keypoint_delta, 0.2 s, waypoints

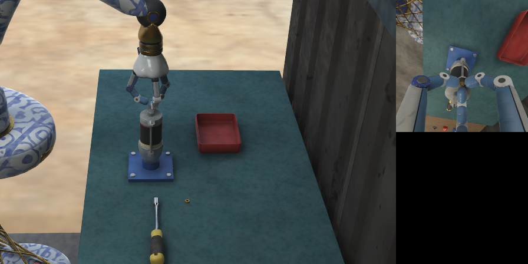R -82 932 1465, 1 99 -10, 98 -3 -19, 13, tips 0 -14 132, 12 8 132, -13 7 133. Base. Camera 1113, 3 57 82, 100 -4 0

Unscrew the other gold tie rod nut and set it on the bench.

R499500501505502517497499481t500501500i500500500m500500500 B500500500
